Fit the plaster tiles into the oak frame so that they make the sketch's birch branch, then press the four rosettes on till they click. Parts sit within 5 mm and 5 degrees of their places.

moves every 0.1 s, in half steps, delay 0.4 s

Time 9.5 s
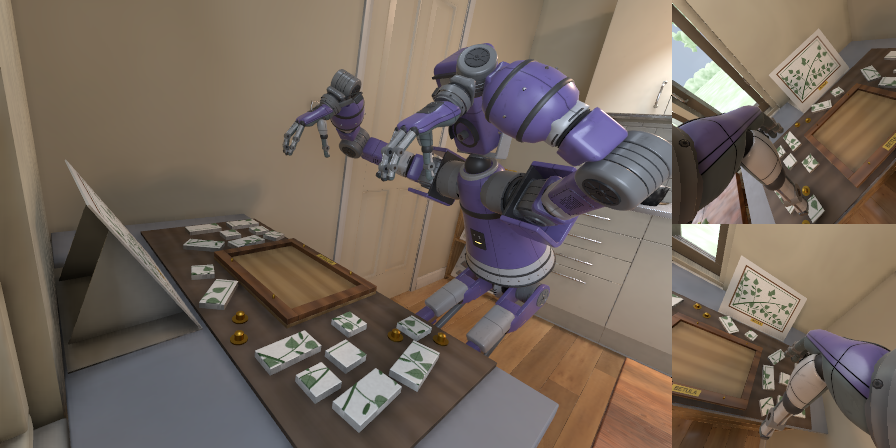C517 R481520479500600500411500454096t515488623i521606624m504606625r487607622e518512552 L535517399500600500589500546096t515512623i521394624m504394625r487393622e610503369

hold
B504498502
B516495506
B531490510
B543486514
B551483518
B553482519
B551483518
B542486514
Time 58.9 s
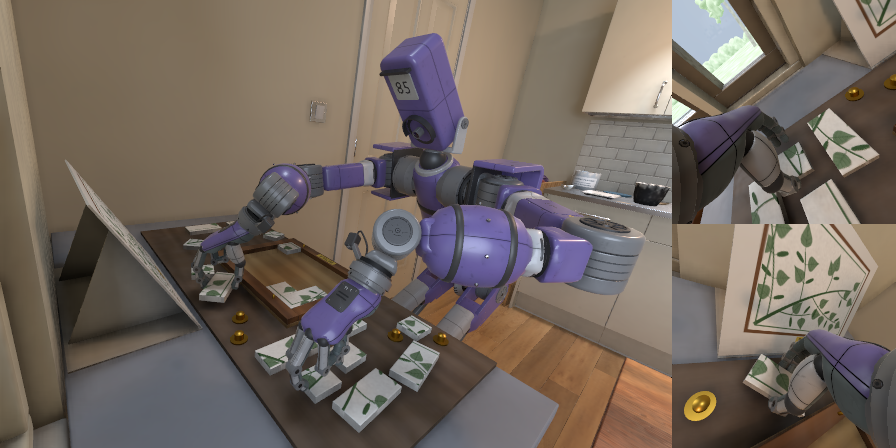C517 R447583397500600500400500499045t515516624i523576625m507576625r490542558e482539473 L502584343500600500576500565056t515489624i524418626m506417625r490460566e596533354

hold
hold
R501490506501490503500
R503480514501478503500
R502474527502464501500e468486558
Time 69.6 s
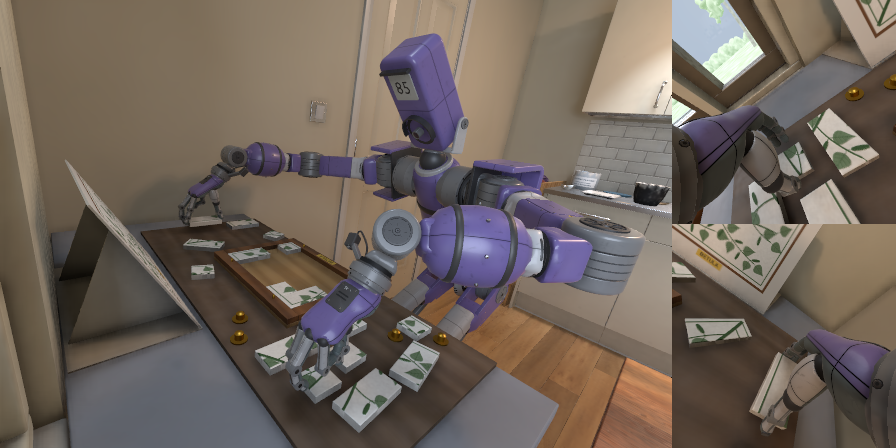C517 R402580490500600500423500436096t515491624i524602625m506602625r490542556e479537550 L502584343500600500576500565056t515489624i524418626m506417625r490460566e596533354

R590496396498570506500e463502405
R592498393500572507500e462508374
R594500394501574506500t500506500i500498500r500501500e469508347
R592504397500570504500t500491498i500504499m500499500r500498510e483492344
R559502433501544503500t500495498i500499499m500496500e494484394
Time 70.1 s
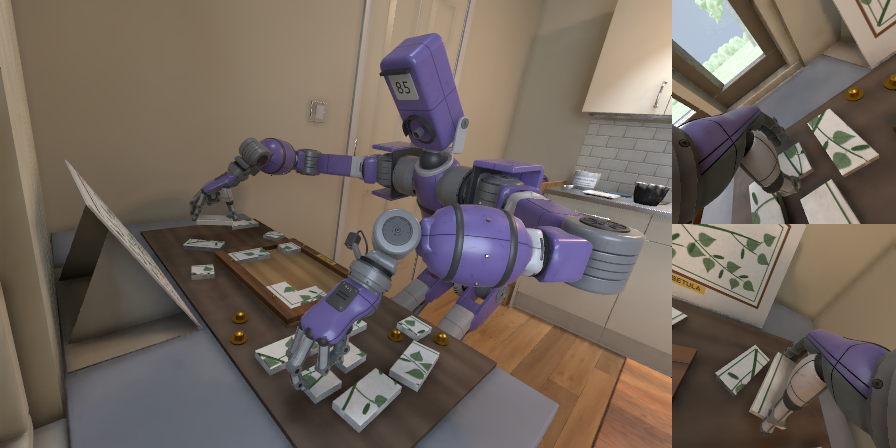C517 R419573471498600502403498477095t515492624i524602626m506601625r490542556e476535544 L502584343500600500576500566056t515489624i524418626m506417625r490460566e596533354

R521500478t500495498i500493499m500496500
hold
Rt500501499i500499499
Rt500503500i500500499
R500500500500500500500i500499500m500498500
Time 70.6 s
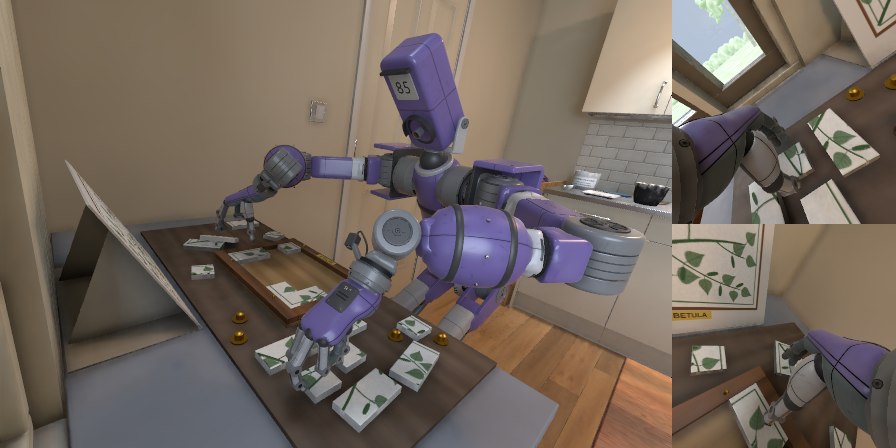C517 R441573445493600503406492534083t515498626i524599626m506595626r490540564e470534511 L502584342500600500576500566056t515489624i524418626m506417625r490460566e596533354

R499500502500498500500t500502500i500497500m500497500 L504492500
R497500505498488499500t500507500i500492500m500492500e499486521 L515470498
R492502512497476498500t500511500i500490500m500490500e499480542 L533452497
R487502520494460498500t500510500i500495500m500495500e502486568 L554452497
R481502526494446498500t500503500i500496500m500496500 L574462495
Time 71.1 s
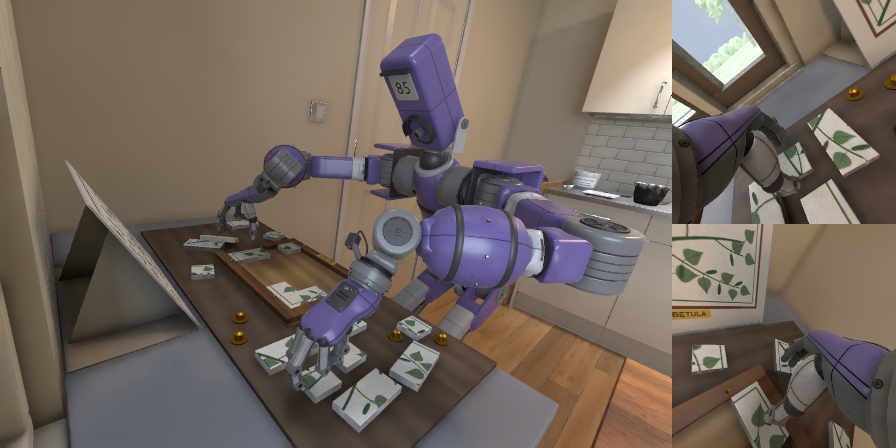C517 R441573446494600504407493535076t515501625i523591625m506592626r490540566e470534510 L502584343500600500576500565056t515489624i524418626m506417625r490460566e596533354

R478500531491434499500t500498500i500499500m500499500 L590478493
R474498533488426500500t500502500i500497500m500496499r500500499 L600486492
R474498538487422501500t500502500i500499500m500499500r501500500 L607478492
R475500536489422502500t500503500i500498500m500498500 L604466493
R472502537487420506500i500501500m500501500r500500501 L602460492
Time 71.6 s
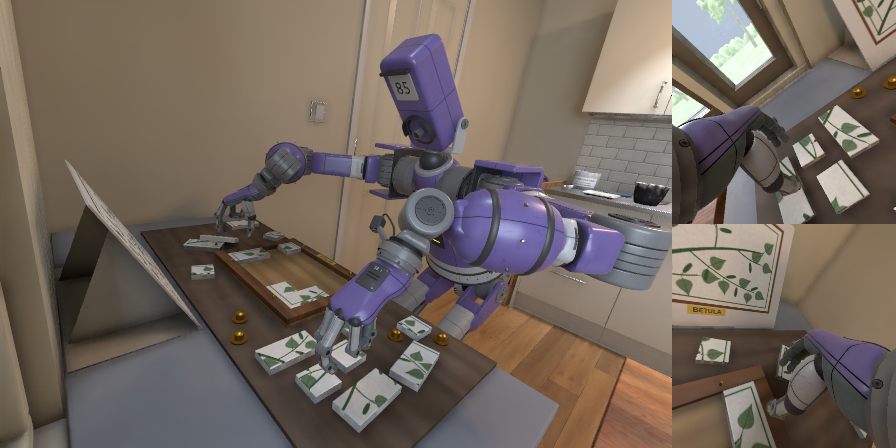C517 R439574449494600499400495508056t515512625i523582625m506582626r490540566e471532524 L513574342500600500576500566056t515489624i524418626m506417625r490460566e608530354

R472502537486424508500 L593462493
R473502535486430510500i500501500 L574466492
R475504532486434510500 L558472494
R475508529488438511500 L544480497
R473514531488438511500 L535486496
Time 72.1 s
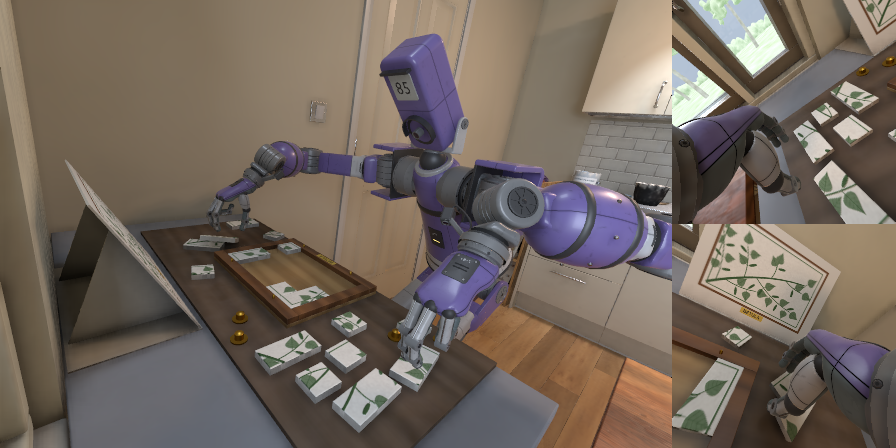C517 R432574458498599487420491441052t515513625i523580625m506579625r490540566e479534549 L541567340500600500576500566056t515489624i524418626m506417625r490460566e634529361

R478520527490442512500 L521490497
R482526524490448512500 L511494498
R485528519491458511500
R490524512492470509500
R495518508496480507500
